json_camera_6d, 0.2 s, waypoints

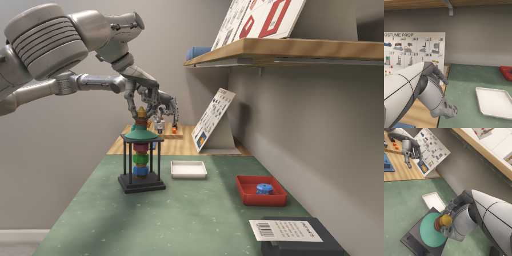R -149 -45 968, -4 98 18, 85 -6 52, 24, tips 15 29 134, 26 69 136, 7 68 135, -11 43 67. L -98 -38 1302, 24 92 -31, -87 6 -48, 40, tips 12 -12 134, 16 -89 135, 7 -47 80, -11 -43 71. Base. Camera 360, 3 -98 -18
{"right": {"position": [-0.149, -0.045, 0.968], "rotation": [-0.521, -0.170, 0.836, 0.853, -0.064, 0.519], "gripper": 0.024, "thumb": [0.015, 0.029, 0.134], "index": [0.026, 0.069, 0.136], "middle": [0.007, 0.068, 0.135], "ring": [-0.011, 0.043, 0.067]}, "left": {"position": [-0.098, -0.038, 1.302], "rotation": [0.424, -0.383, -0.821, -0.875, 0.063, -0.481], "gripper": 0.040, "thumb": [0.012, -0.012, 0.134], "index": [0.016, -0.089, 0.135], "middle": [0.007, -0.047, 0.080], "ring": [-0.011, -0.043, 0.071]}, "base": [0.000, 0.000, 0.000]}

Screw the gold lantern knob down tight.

{"right": {"position": [-0.149, -0.045, 0.967], "rotation": [-0.095, -0.172, 0.981, 0.995, 0.012, 0.098], "gripper": 0.008, "thumb": [0.017, 0.050, 0.127], "index": [0.024, 0.057, 0.132], "middle": [0.006, 0.059, 0.131], "ring": [-0.011, 0.043, 0.064]}, "left": {"position": [-0.098, -0.038, 1.303], "rotation": [0.424, -0.383, -0.821, -0.874, 0.063, -0.481], "gripper": 0.040, "thumb": [0.013, -0.012, 0.134], "index": [0.017, -0.090, 0.135], "middle": [0.007, -0.047, 0.080], "ring": [-0.011, -0.043, 0.071]}, "base": [0.000, 0.000, -0.001]}
